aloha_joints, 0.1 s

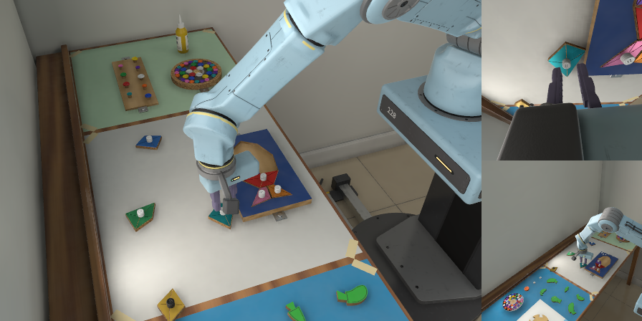R joints -23 59 -29 93 29 46 41, 616 48 41, -1 0 -100, -98 -17 1, 22. Torso joints 538. Base. Camera 774 637 690, -24 -71 -67, -94 33 -1
[-0.404, 1.038, -0.503, 1.620, 0.514, 0.797, 0.720, 0.30, 0.538, 0.000, 0.000, 0.000]

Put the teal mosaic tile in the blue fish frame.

[-0.395, 1.059, -0.491, 1.614, 0.531, 0.775, 0.717, 0.30, 0.538, 0.000, 0.000, 0.000]
